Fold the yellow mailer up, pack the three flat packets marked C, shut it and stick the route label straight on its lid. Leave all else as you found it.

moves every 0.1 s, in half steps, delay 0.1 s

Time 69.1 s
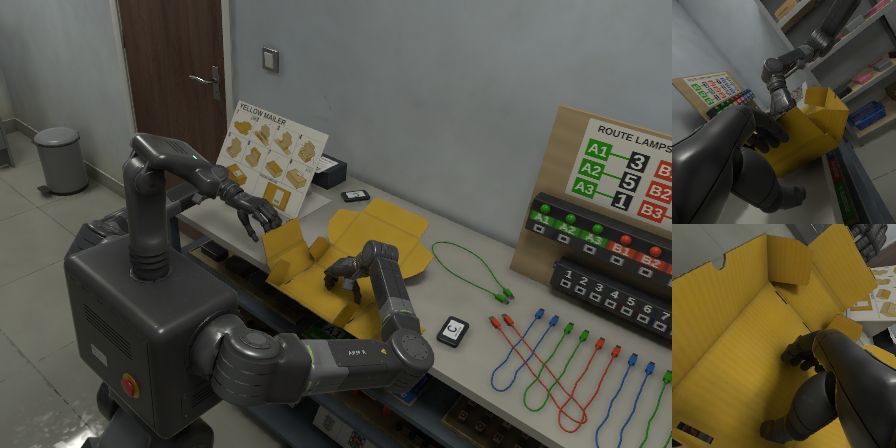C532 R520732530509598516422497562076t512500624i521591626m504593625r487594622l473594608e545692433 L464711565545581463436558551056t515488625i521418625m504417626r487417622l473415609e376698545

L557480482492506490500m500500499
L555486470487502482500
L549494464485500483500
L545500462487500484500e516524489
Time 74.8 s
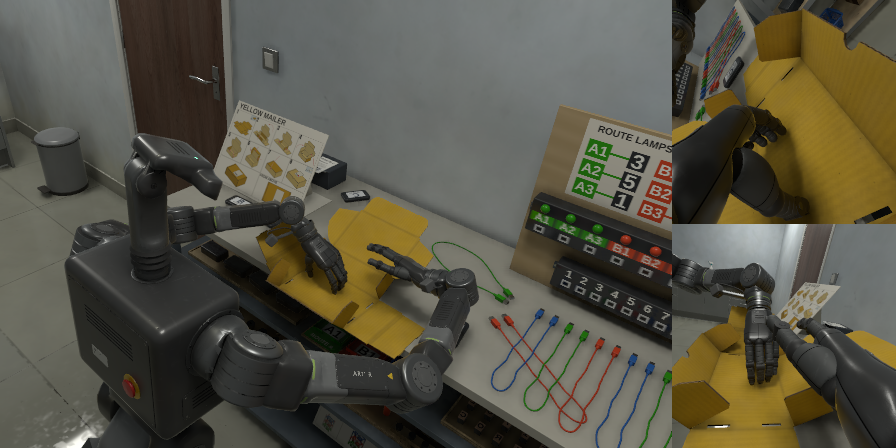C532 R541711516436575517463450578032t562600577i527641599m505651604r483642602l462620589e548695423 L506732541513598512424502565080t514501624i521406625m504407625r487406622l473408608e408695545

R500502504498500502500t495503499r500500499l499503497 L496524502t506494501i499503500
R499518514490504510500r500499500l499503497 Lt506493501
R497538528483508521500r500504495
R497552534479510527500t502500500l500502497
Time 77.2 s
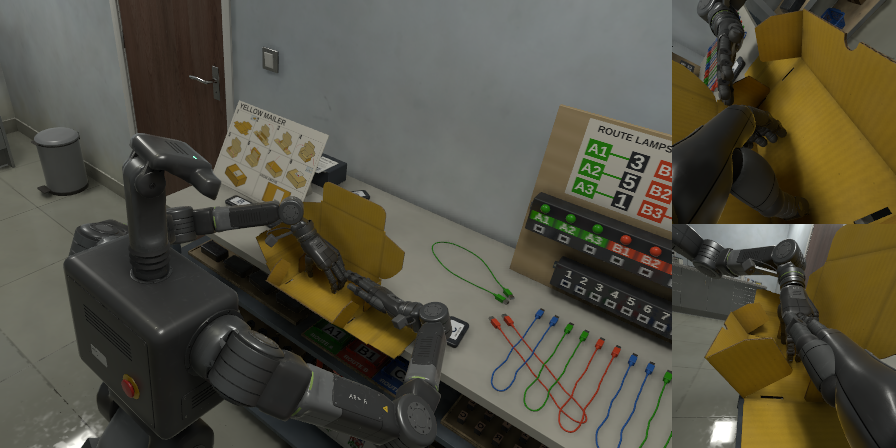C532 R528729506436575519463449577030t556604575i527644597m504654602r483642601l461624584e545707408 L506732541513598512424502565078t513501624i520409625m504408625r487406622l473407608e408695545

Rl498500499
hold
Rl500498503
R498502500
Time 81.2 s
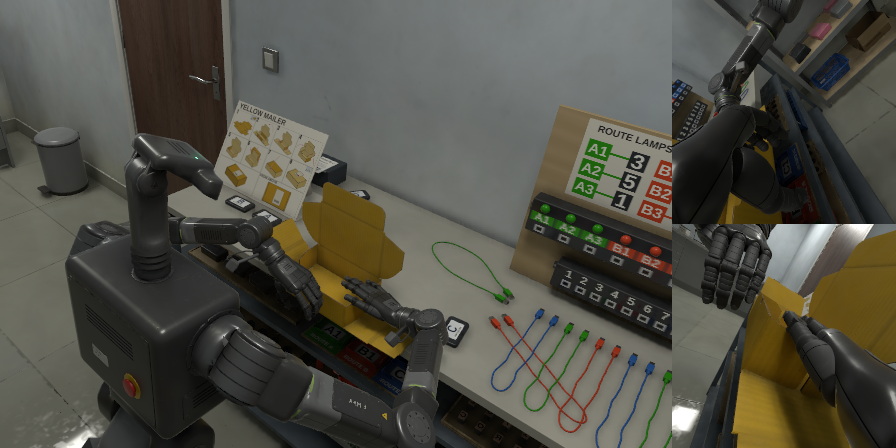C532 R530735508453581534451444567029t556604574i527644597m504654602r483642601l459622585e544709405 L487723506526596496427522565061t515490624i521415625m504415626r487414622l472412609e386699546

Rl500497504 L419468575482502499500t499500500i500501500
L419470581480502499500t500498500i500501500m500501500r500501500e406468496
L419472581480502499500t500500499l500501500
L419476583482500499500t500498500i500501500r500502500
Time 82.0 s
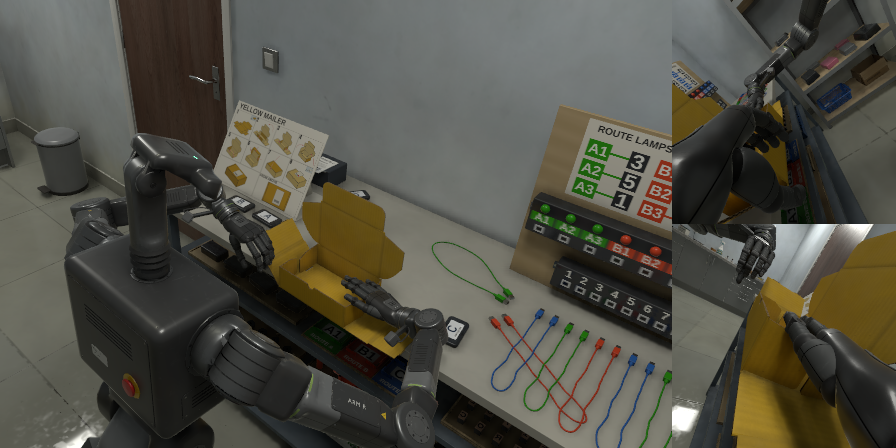C532 R530735508453581534452444567030t555604574i527644597m504654602r483642601l460623585e544709405 L454715538532591473431541559057t515489625i521417625m504417626r487416622l473415609e354690541

Rt503499501 L427516585488500488500e471492487
Rl500497503 L447516584490500490500e496500498
R500510498496500500500t499500501 L473514583492500492500t500502500m500501500
Rt497500501 L511512580496502496500t500500499i500501500
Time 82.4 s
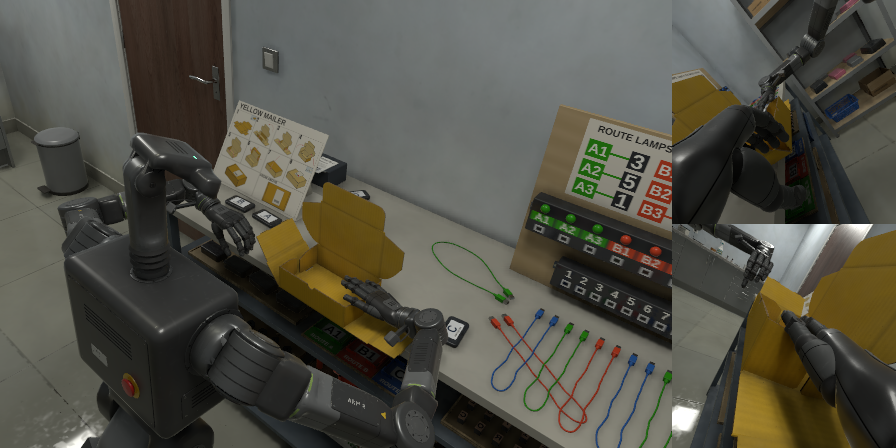C532 R530735508453581534452444567030t557603574i527644597m504654602r483642601l460622586e544709405 L443718555539586467434551555057t515489625i521418626m504417626r487417622l473415609e352691540

L543508578498502498500t501492499i500505500m500503499
Rt498500502 L571506575t500499500i500501500m500501500
R500510498t498500502 L585504575t500501500i500499500
Rl499498502 L570500555m500499500
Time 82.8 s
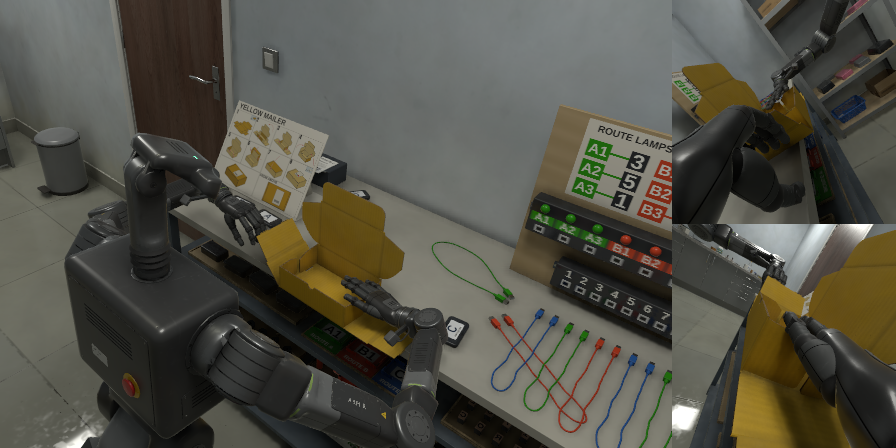C532 R530735508453582534451444567030t555604575i527644597m504654602r483642601l460622586e544709405 L452720569540585465435553555052t515486625i521420626m504419625r487417622l473415609e366694544

Rt499500501 L537498527e552488512
Le508490504
hold
Rt501499500l499498503
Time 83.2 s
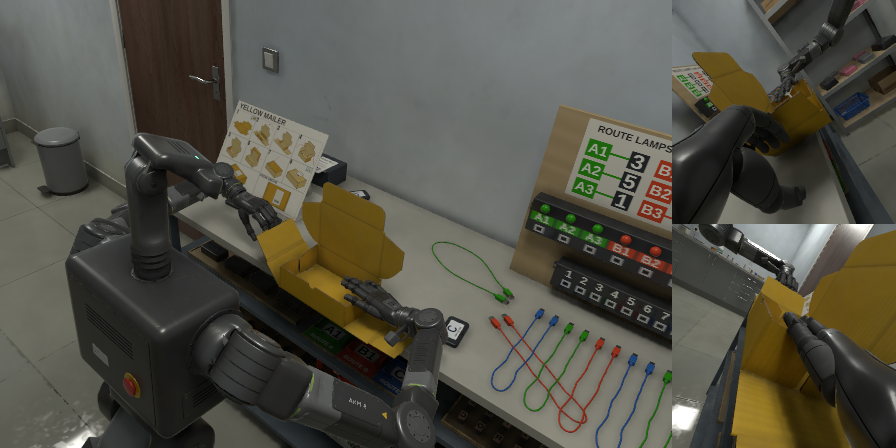C532 R530735508453582534451444567029t555604575i527644597m504654602r483642601l460622585e544709405 L459720574539585465435552555055t515488624i521419626m504418625r487417622l473415609e380693548

L502498498
R500508498r500499500
R498508498t499500501r499503496l499498502
R498506498t499500501
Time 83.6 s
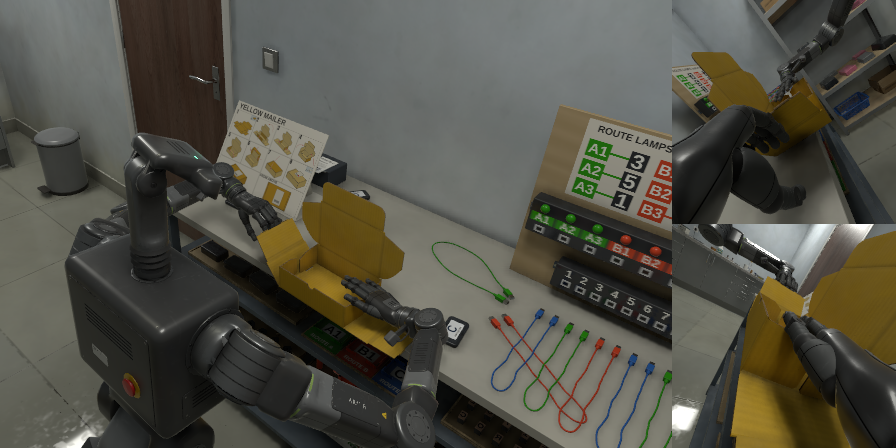C532 R530735508453582534451444567030t556604574i527644597m504654602r483640603l460624585e544709405 L459720574539585465435552555055t515488624i521419626m504418625r487417622l473415609e380693548

R498504498498500500500
R500500498t500500501l500497503
R500498498r500503496l500497503
hold
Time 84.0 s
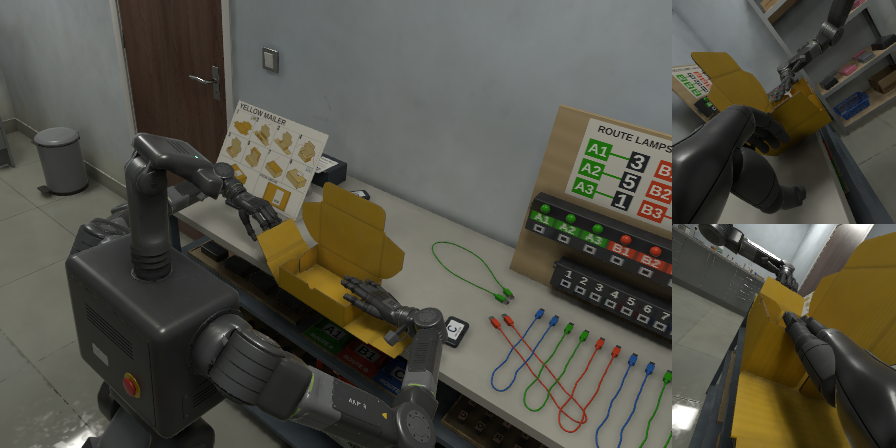C532 R530734508453582534451444567030t556604575i527644597m504654602r482642601l460621586e544709405 L459720574539585465435552555055t515488624i521419626m504418625r487417622l473415609e380693548

hold
R500500498500500500500
R500500500l501499501
R500500500502500500500l501500501
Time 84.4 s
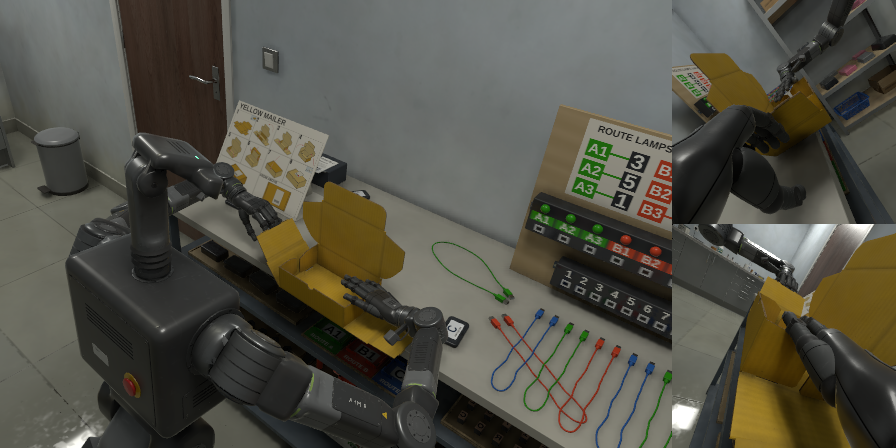C532 R530734508454582534451444567030t556604575i527644597m504654602r483642601l460621587e544709405 L459720574539585465435552555055t515488624i521419626m504418625r487417622l473415609e379693548

hold
Rt499500500l501500500
R500502498l500501499
R500504498
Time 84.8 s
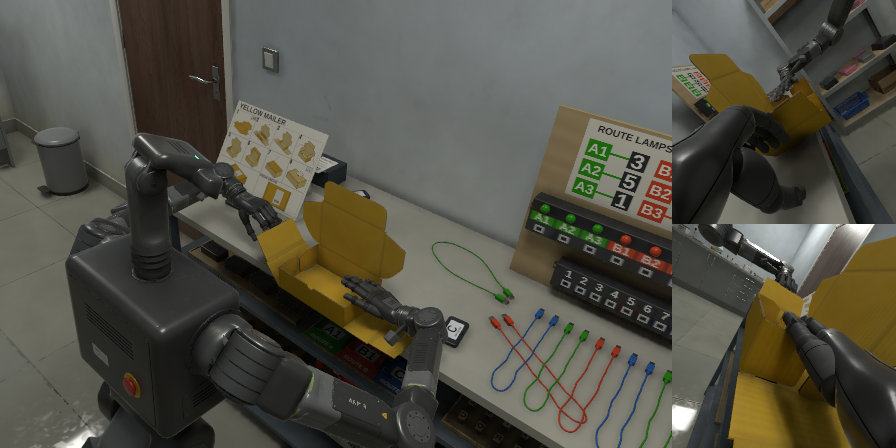C532 R530734508454581535451444567030t556604575i527644597m504654602r483642601l460622587e544709405 L459720574539585465435552555055t515488624i521419626m504418625r487417622l473415609e379693548

R500506498t499500500
R500508498498500500500t498501500l501497503
R500510498t500500501l501496504
Rt500500501l500497502
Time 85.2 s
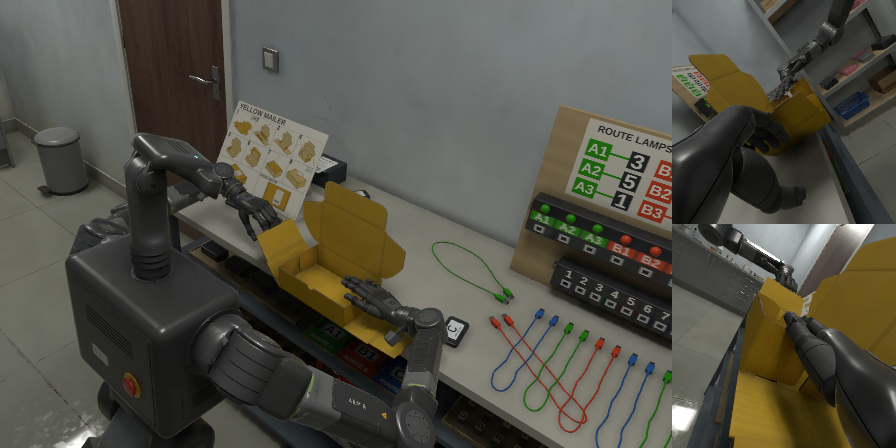C532 R530735508454581535451444567029t555605574i527644597m504654602r483642601l461623585e544709405 L459720574539585465435552555055t515488624i521419626m504418625r487417622l473415609e379693548

Rl499499500
Rt501499501l499500500
Rt499499501l499501500
Rt501499501
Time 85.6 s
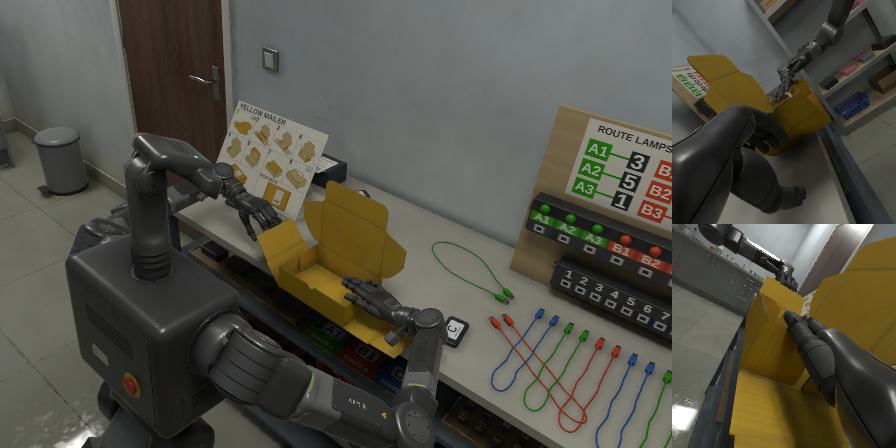C532 R530735509454581535451444567029t555605574i527644597m504654602r483642601l460624584e544710405 L459720574539585465435552555055t515488624i521419626m504418625r487417622l473415609e380693548

Rt501499502l500498502 L506490492500500498500
R498508498l500498503 L519476481498500496500
Rl500497503 L531466473498500494500
R498510496 L535462469498500494500
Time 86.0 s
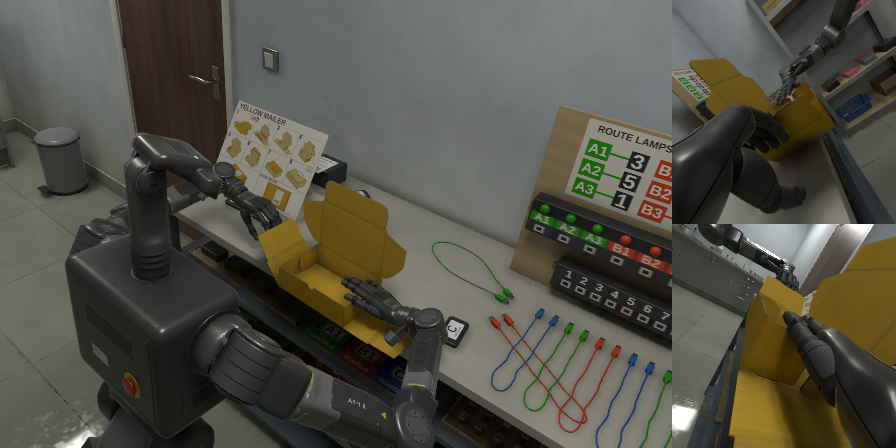C532 R530735509454581535451444567029t555604574i527644597m504654602r483642601l461624584e544710405 L463716571541584465436554554055t515488624i521419626m504419625r487417622l473415609e380693548

Rl499497503 L535464467496500494500
Rt501498502 L535466467494500492500
L537472467492500488500
Rt502498502 L539480467487500484500
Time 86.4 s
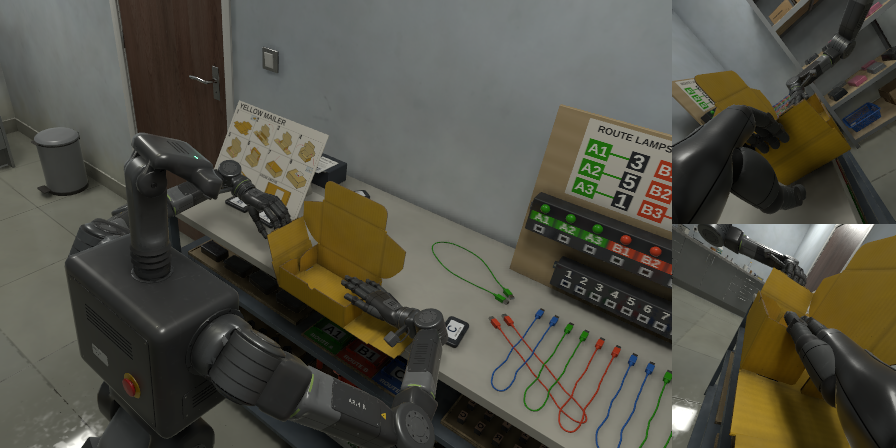C532 R530735508453581535451444567029t554605574i527644597m504654602r483642601l460623585e544710405 L470709565546580461439560552054t515488624i521419626m504419625r487417622l473415609e381695547

Rt502498502 L541490464485500483500
Rt501498502 L543496462485500485500m500498500e514524489
Rt501498502 L543500460487500486500m500497500e514522489
Rt502498502 L541504462492500488500
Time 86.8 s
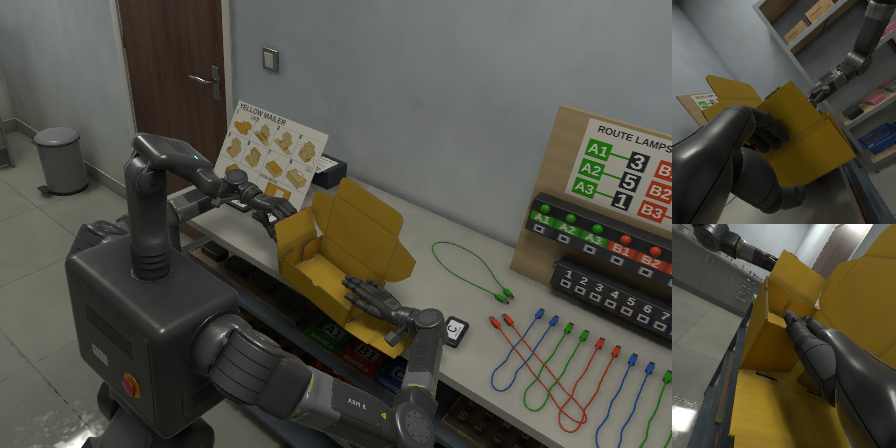C532 R531735508453581535452443567029t555604574i527644597m504654602r483642601l460623585e544710405 L478708559553571455446570546054t515488624i521419626m504420625r487417622l473415609e383699546

Rt504498502 L541510462494500492500
Rt504497502 L539516465498500496500m500497501
Rt501498503 L535526469500500498500m500497501
Rt499499503 L527540473500500498500i500497500m500497501
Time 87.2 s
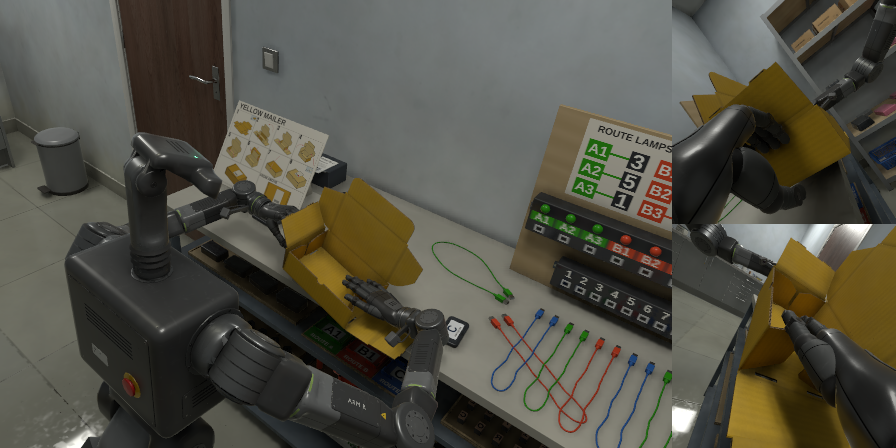C532 R531734508453581535452443567031t558603574i527644597m504654602r483642601l459623585e543709405 L485710552558566452450575543053t515488624i521421625m504420625r487417622l473415609e387704543

Rt500499502 L523548477502500504500t500501500i500495500m500495500r500499500
Rt497500503 L517548481508502510500i500493500m500494500
L513536485510502512500m500494501
Rt497499503l501499502 Li500494501m500495501
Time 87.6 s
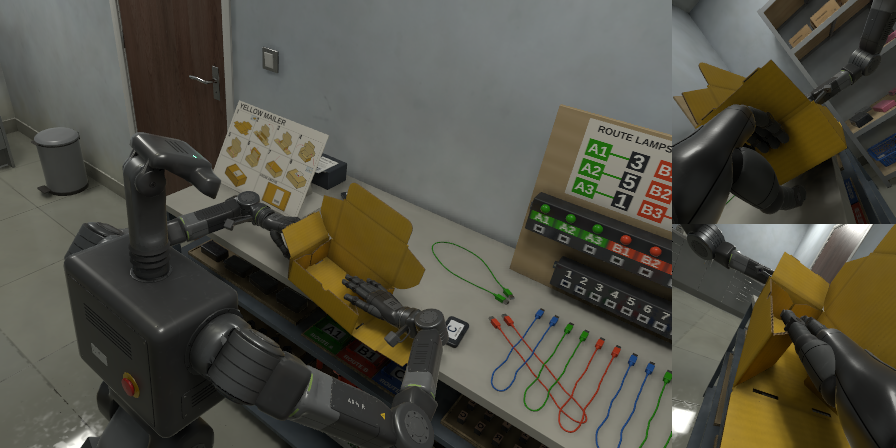C532 R531734508453581535452443566030t558603574i527644597m504654602r483642601l459622585e543710405 L488718550556568453448573544056t515489624i521418625m504417625r487416622l473415609e389707542

Rt497499503
Rt497499503
L508502492
Rt498500502l501497503 Li500495500
